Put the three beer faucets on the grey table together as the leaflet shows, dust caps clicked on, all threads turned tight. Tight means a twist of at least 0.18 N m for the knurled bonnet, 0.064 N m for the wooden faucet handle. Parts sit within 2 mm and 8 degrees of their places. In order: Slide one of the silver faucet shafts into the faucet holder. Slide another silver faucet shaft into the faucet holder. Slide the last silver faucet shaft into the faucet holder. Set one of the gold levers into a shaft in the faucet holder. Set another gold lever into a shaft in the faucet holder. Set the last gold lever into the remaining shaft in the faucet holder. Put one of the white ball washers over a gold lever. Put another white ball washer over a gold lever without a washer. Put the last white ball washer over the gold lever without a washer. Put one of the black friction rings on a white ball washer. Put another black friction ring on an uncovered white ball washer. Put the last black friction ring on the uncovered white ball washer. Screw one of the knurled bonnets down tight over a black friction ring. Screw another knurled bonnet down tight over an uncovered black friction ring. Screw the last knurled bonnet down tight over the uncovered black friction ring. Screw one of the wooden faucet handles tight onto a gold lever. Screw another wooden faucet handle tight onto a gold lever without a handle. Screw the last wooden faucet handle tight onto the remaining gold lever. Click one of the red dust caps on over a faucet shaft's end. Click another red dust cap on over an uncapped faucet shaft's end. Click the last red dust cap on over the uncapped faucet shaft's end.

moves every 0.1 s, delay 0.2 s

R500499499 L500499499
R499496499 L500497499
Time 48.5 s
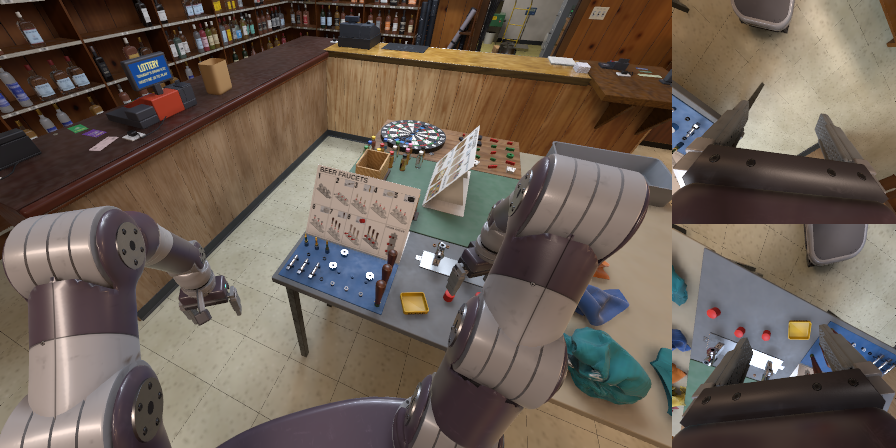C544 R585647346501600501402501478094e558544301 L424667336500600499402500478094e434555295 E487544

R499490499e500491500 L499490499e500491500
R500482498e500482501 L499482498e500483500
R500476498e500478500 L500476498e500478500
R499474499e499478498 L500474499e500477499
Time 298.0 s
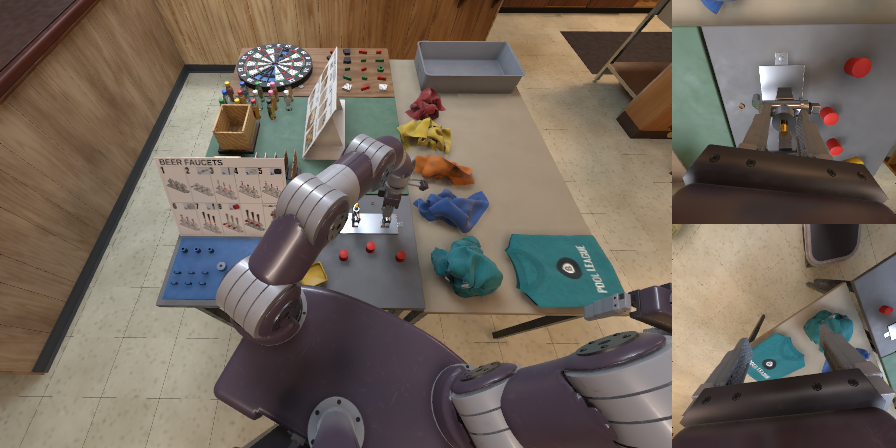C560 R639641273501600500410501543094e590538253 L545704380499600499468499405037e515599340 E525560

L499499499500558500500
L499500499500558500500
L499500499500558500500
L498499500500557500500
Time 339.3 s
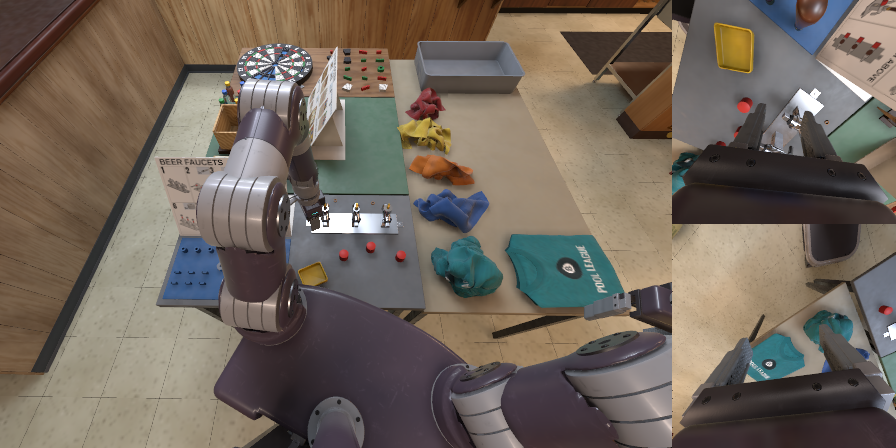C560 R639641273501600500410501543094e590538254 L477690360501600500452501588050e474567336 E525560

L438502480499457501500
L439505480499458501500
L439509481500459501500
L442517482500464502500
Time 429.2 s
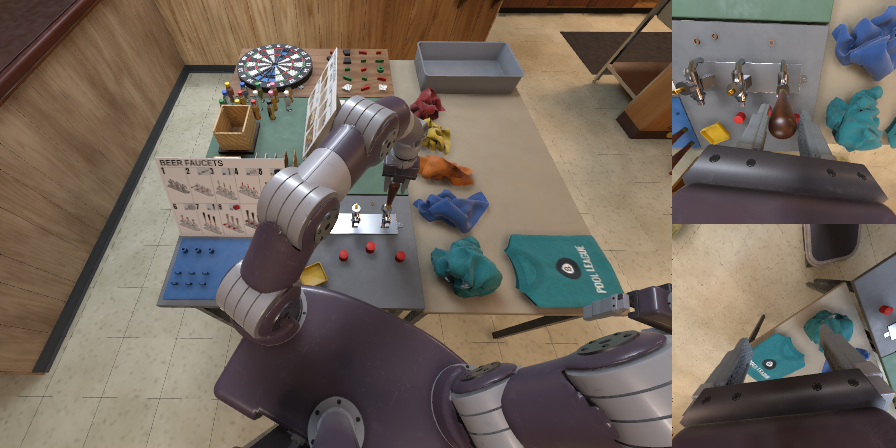C560 R639642273501600500410501543094e590538254 L545674380500600500600500493042e511575335 E525560

L499499500500442500500
L499499499499443499500
L498499499499443499500
L498500499499442499500
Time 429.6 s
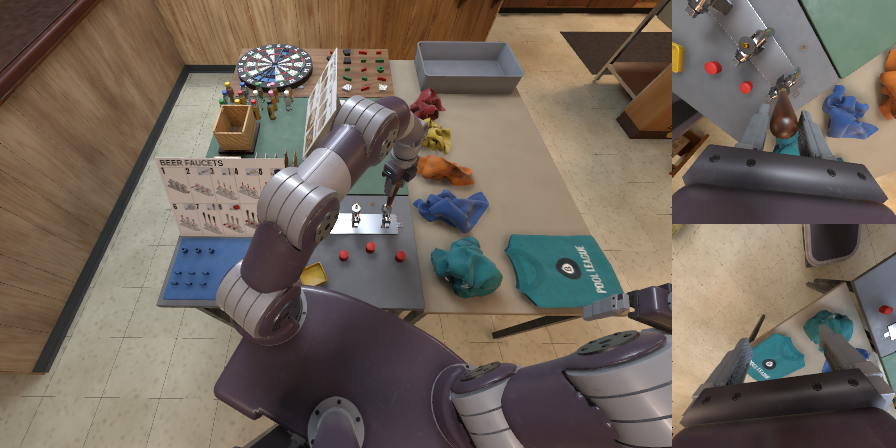C560 R639642273501600500410501543094e590538254 L545674380500600500569500573042e511575335 E525560

L498500499500443500500
L498499499499443500500
L499499499499443499500
L499499500500442499500
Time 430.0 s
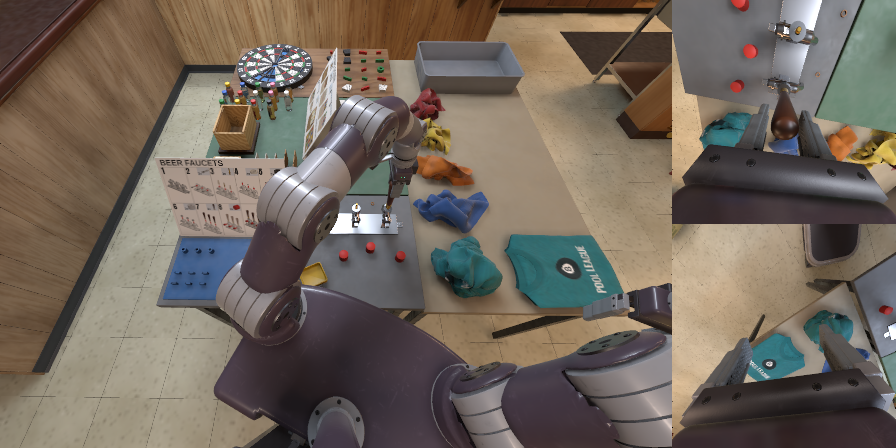C560 R639642273501600500410501543094e590538254 L545674380500600500488500599042e511575335 E525560

L498499500500443499500
L498499499499443499500
L498499499499442499500
L498499500499443499500
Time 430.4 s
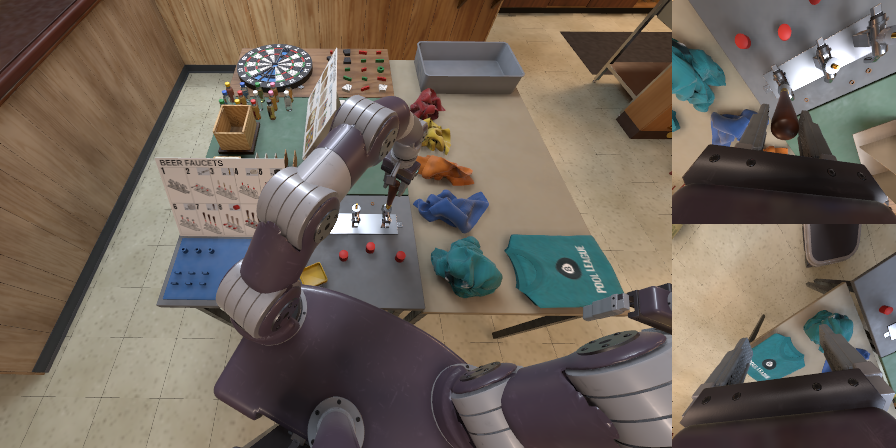C560 R639642273501600500410501543094e590538254 L545674380500600501416500555042e511575335 E525560

L499499500499443499500
L499499499500443500500
L498499499500443500500
L498499499500443499500
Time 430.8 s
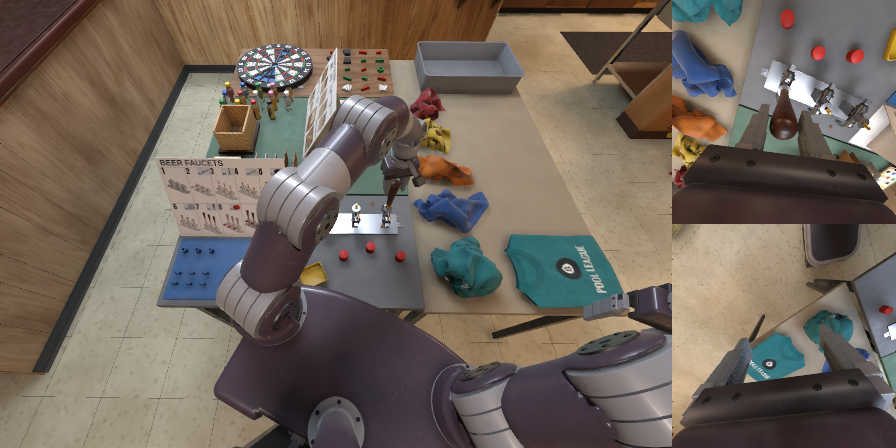C560 R639642273501600500410501543094e590538254 L545674380501600500405501470042e511575335 E525560

L499499499500442499500
L499499499499443499500
L498500500499445499500
L498500500500453499500
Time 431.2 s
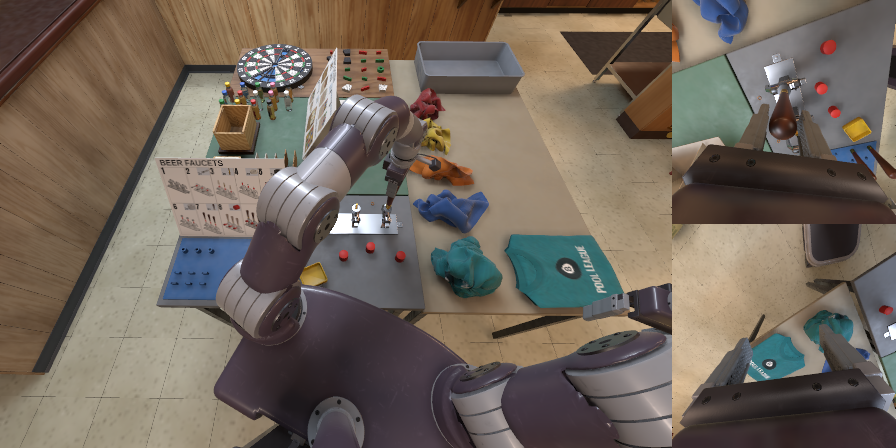C560 R639642273501600500410501543094e590538254 L545673380500600500462500407042e511575335 E525560

L499499500500465500487
L499499499500481500500
hold
hold
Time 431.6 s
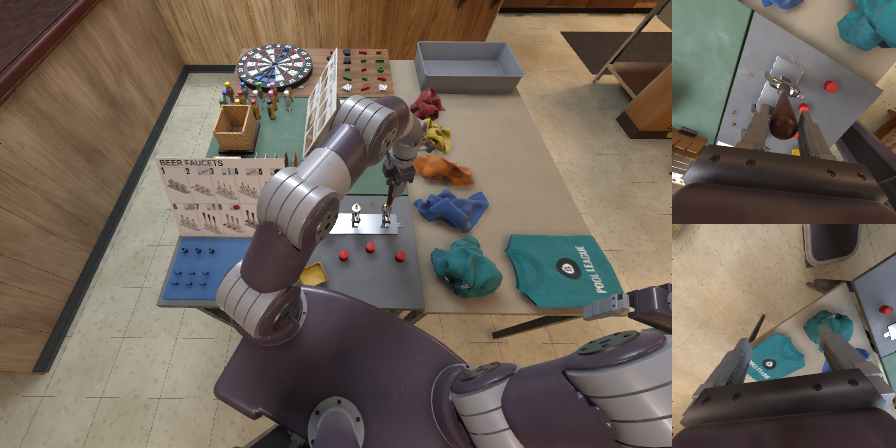C560 R639642273501600500410501543094e590538254 L545674380500600500531500405033e511575335 E525560

L498499499500500500495
hold
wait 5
L498499498500525500500
L498499499501549500500
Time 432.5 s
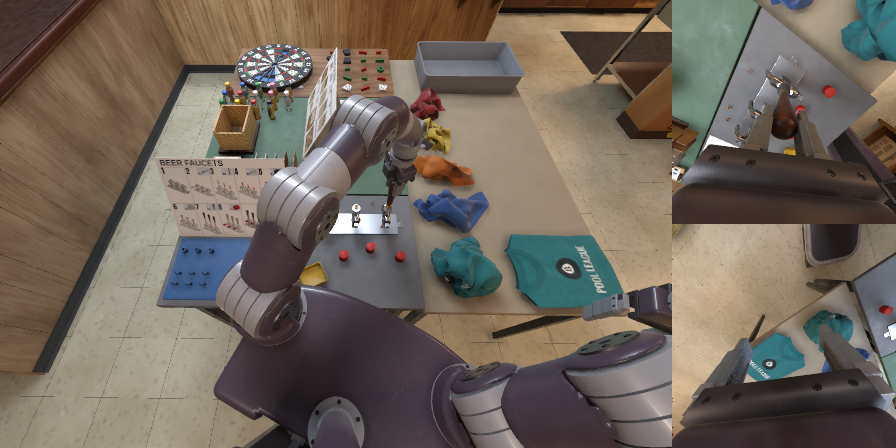C560 R639642273501600500410501543094e590538253 L545674380500600500536500407033e511575335 E525560

L498499499501557500500
L498499499501557501500
L498499499501558501500
L498499499501557500500
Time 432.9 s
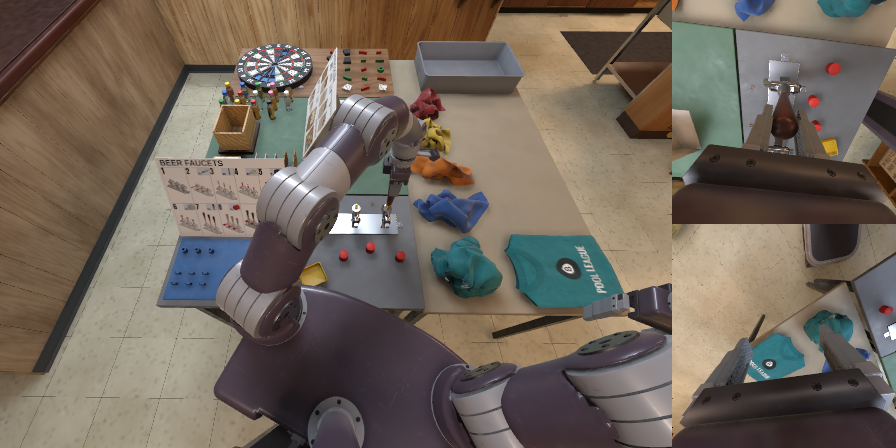C560 R639642273501600500410501543094e590538253 L545674380501600500479500402033e510575335 E525560

L498499499501558500500
L498499499501557500500
L498499498501558500500
L498499498500557500500
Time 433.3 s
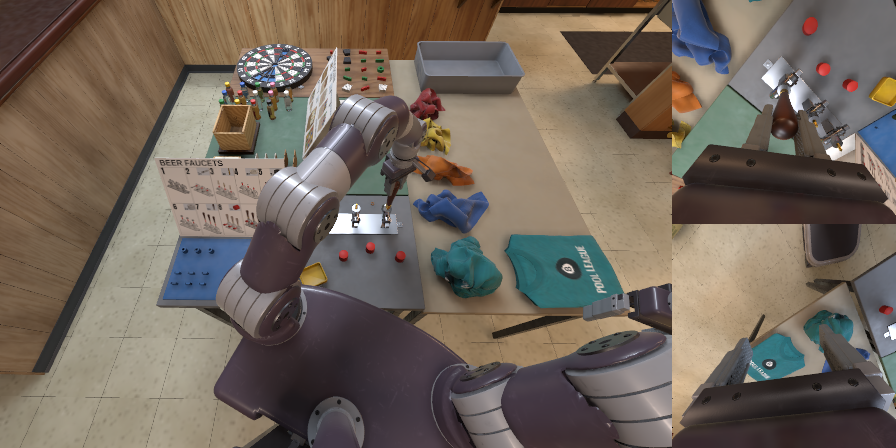C560 R639642273501600500410501543094e590538253 L544674380500600500411500453033e511575334 E525560

L498499498500557501500
L498499498501557501500
L498499498501558500500
L498499499501557501500
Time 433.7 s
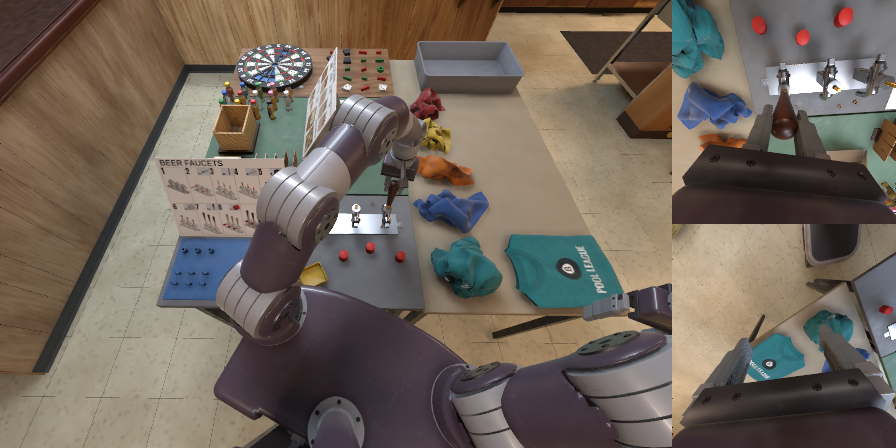C560 R638642273501600500410501543094e590538253 L545674379501600500408501538033e510575334 E525560

L498499499501558501500
L497499499501557501500
L497499499501557501500
L498499499501557501500
